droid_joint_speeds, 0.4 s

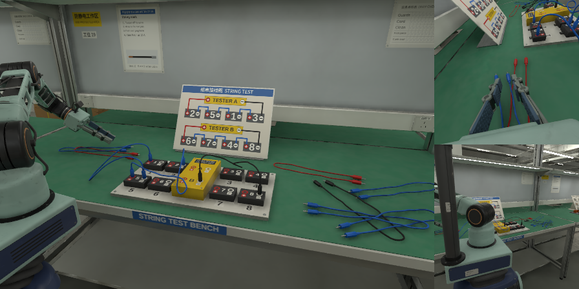R joints -46 68 -3 53 -46 87 -53, 590 250 917, 31 -76 -57, -93 -37 0, 28. Torso joints 351. Base. Camera -314 -651 1357, 86 36 -37, 38 -92 -1

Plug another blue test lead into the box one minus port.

[0.08, 0.03, -0.03, 0.19, -0.04, -0.22, 0.10, 0.80, 0.000, 0.000, 0.000, 0.000]
